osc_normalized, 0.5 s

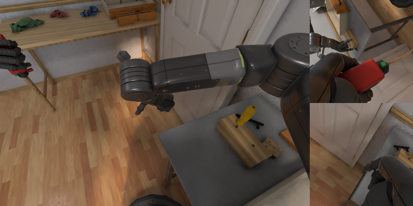R 412 46 173, 10 25 -96, 61 -78 -15, 72, tips 15 -12 123, 15 106 124, 7 44 74, -10 40 66, -22 39 60. L 464 464 314, 74 -37 -56, 57 78 24, 15, tips 21 -32 123, 24 -74 126, 5 -49 112, -10 -37 102, -21 -40 100. Base. Head 5 48. Camera 89 11 582, 64 6 -77, 9 -100 0

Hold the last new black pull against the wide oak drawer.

[0.261, -0.205, -0.104, 0.303, 0.100, -0.449, -0.49, 0.000, 0.000, 0.000, 0.000, 0.000, 0.000, 0.000, 0.000, 0.000, 0.000, 0.000, 0.000, 0.000, 0.000, 0.000, 0.000, 0.000, 0.000, 0.000, 0.000, 0.000, 0.99, 0.000, 0.000, 0.000, 0.000, 0.000, 0.000, 0.000, 0.000, 0.000, 0.000, 0.000, 0.000, 0.000, 0.000, 0.000, 0.000, 0.000, 0.000, 0.000, 0.000]
